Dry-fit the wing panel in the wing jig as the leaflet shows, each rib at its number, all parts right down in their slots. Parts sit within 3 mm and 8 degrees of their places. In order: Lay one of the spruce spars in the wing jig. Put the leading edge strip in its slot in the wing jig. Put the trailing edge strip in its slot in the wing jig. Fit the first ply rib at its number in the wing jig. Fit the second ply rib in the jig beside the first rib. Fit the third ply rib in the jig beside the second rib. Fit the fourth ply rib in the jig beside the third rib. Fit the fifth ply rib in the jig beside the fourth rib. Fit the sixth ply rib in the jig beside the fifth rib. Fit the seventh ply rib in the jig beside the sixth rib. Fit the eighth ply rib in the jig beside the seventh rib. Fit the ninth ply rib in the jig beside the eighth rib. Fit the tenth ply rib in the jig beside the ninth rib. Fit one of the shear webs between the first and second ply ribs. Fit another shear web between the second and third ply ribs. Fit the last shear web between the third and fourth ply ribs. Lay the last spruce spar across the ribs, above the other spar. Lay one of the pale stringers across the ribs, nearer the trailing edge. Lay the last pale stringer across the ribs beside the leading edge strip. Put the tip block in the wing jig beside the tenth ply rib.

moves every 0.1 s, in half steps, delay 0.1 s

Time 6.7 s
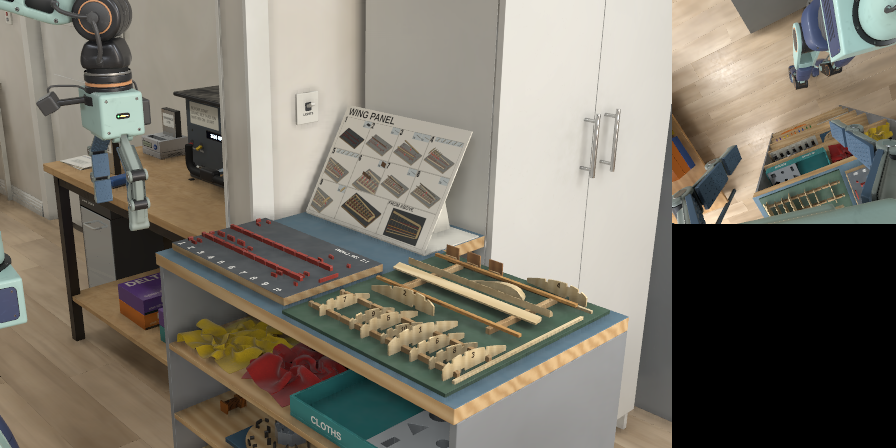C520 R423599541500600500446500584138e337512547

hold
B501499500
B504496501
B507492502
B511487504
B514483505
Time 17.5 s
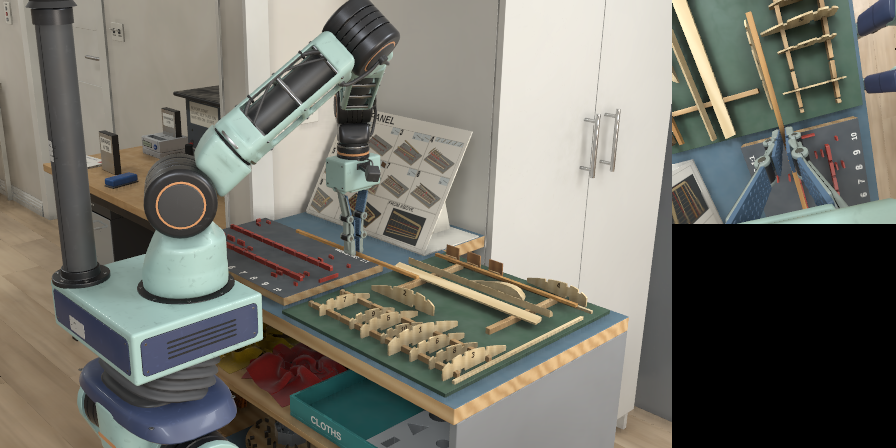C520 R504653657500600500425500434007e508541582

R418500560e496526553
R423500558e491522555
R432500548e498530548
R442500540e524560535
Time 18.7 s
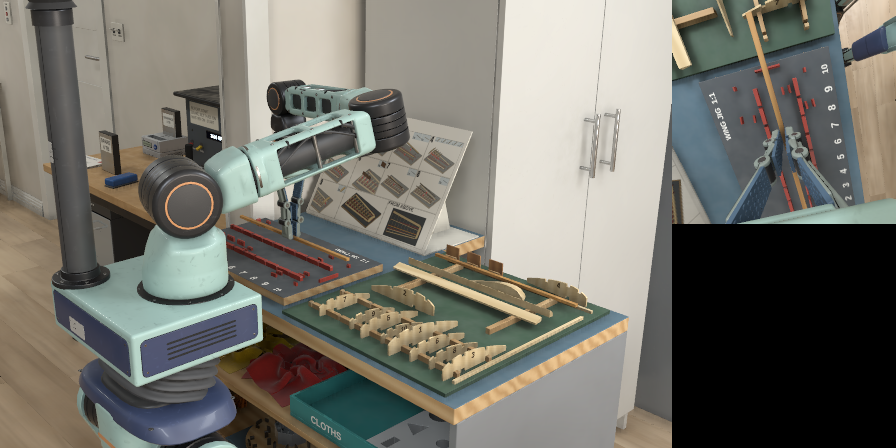C520 R476653677500600500425500434007e518578600

hold
hold
R500488489e500478491
R502474477e500450476
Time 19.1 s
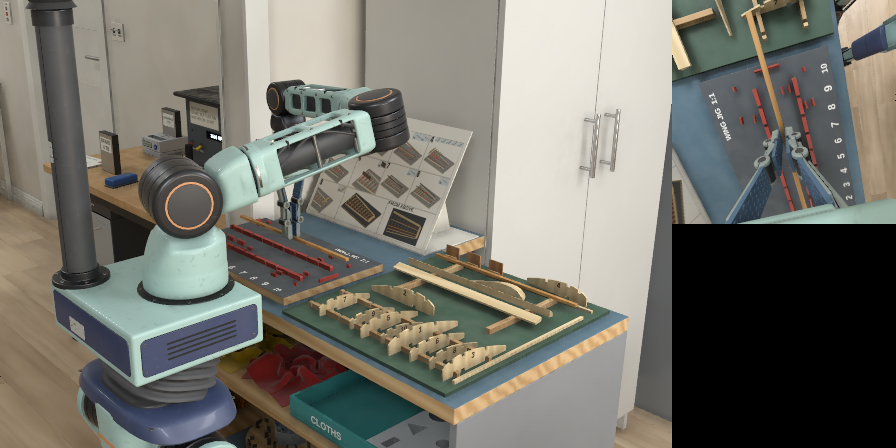C520 R476652676500600500424500435007e518576599

R502452457e497422457
R504434443e500424443
R504424434e505444436
R504420432e505456434
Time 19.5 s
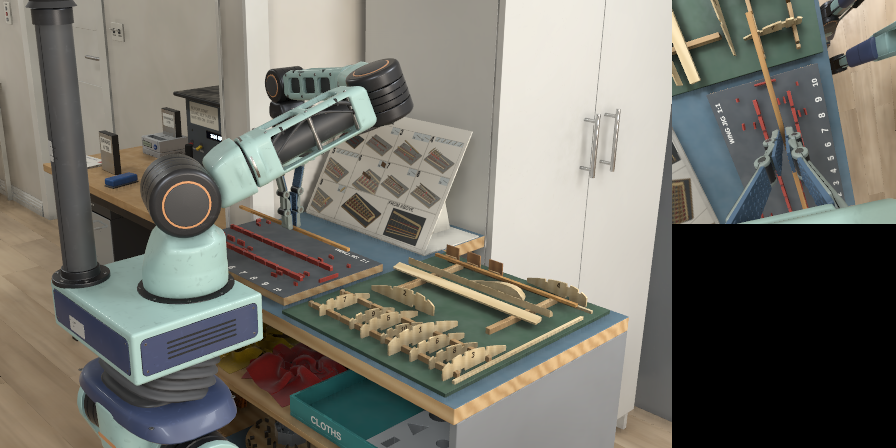C520 R477641667500600501424501434007e519561587

R503418429e502458433
R502422433e500464436
R502432442e498472446
R503442451e496478454
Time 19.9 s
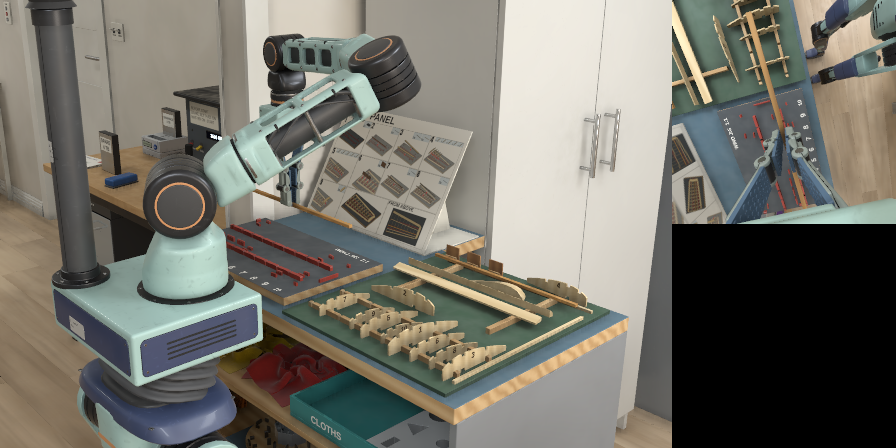C520 R477623652500600501425501434007e519553572

R503458464498498499500
R501476478
R500490491
hold
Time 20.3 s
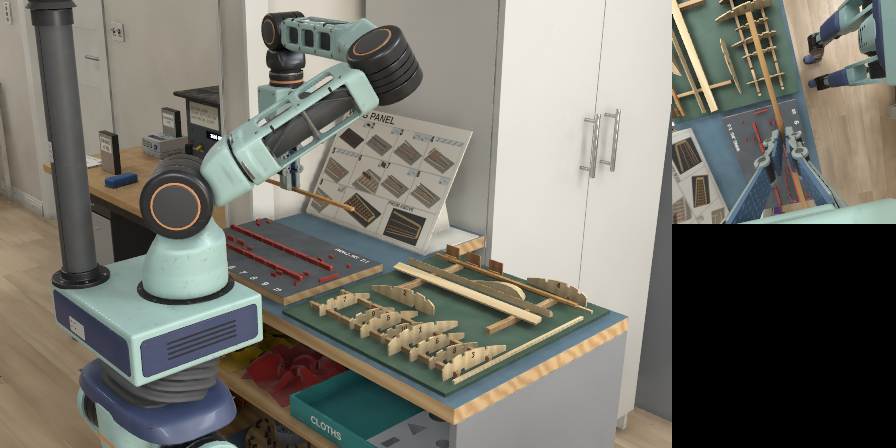C520 R478615645500600501425501434007e518550567

hold
R500498500
hold
R501494498
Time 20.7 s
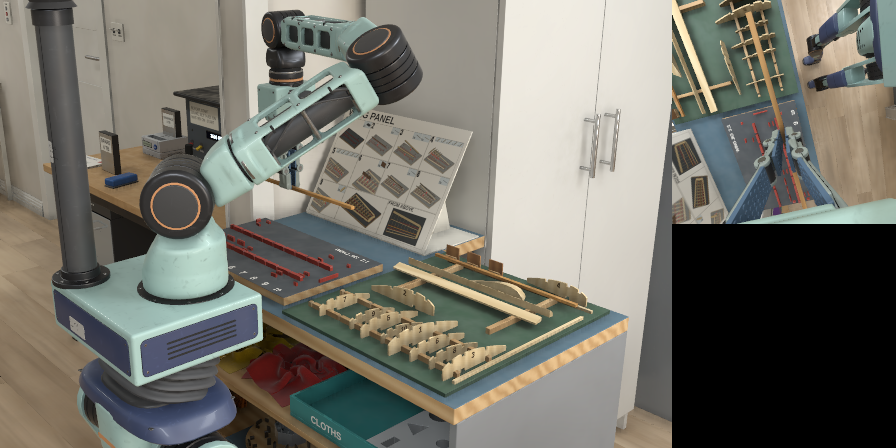C520 R478615645500600500425500434007e518550567

R502486496e493486492
R502480495e486474487
R501474492e481468483
R502468490e475462478
